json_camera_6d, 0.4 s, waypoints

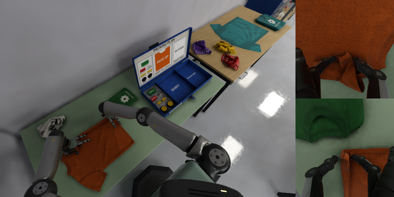R -310 142 1102, -15 38 91, 63 74 -20, 32, tips 0 -26 145, 23 103 129, 0 23 147, -23 102 129. L -522 366 968, -3 52 85, -63 65 -42, 41, tips 0 30 145, 23 -101 130, 0 -28 147, -23 -102 129. Base. Camera 1053, 3 -52 -85
{"right": {"position": [-0.310, 0.142, 1.102], "rotation": [0.758, -0.548, 0.355, 0.635, 0.745, -0.205], "gripper": 0.032, "thumb": [0.000, -0.026, 0.145], "index": [0.023, 0.103, 0.129], "middle": [0.000, 0.023, 0.147], "ring": [-0.023, 0.102, 0.129]}, "left": {"position": [-0.522, 0.366, 0.968], "rotation": [0.776, 0.550, -0.308, -0.630, 0.652, -0.421], "gripper": 0.041, "thumb": [0.000, 0.030, 0.145], "index": [0.023, -0.101, 0.130], "middle": [0.000, -0.028, 0.147], "ring": [-0.023, -0.102, 0.129]}, "base": [0.000, 0.000, 0.000]}

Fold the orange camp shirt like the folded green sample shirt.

{"right": {"position": [-0.310, 0.142, 1.102], "rotation": [0.758, -0.548, 0.355, 0.635, 0.745, -0.205], "gripper": 0.017, "thumb": [0.000, -0.018, 0.145], "index": [0.023, 0.103, 0.129], "middle": [0.000, 0.016, 0.147], "ring": [-0.023, 0.103, 0.129]}, "left": {"position": [-0.522, 0.366, 0.968], "rotation": [0.776, 0.550, -0.308, -0.630, 0.652, -0.422], "gripper": 0.027, "thumb": [0.000, 0.023, 0.145], "index": [0.023, -0.103, 0.129], "middle": [0.000, -0.021, 0.147], "ring": [-0.023, -0.102, 0.129]}, "base": [0.000, 0.000, 0.000]}
